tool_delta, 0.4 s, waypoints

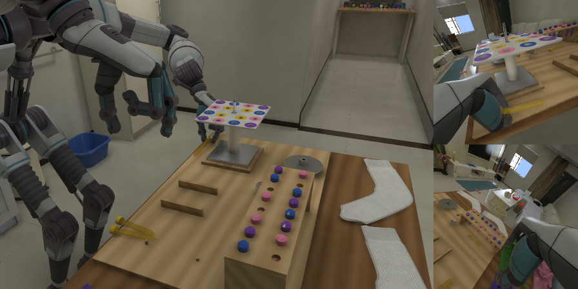R -128 224 513, 1 100 0, 98 -1 -19, 46, tips 21 12 153, 22 103 155, 9 54 93. L -32 536 1106, -13 94 -31, -92 0 38, 4, tips 21 -40 153, 24 -76 155, 9 -54 87. Base. Camera 571, 0 45 89, 100 1 0

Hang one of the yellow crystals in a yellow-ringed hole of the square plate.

R500500500500500500499t500500500i500500500m500500500 L446501475500499501496t501488497i502512497m500500494 B500500500
